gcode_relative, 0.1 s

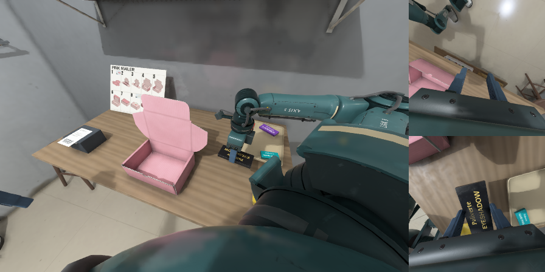R 280 -362 124, 1 -1 -100, 38 -92 1, 57. L 498 203 170, -2 -26 -97, 73 65 -19, 46. Base. Head -40 41. Camera 93 -54 508, 58 -48 -66, -64 -77 0

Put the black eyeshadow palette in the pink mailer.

T1 G91 G1 X6.6 Y26.7 Z1.9 A0.1 B-0.1 C1.1 S53.8
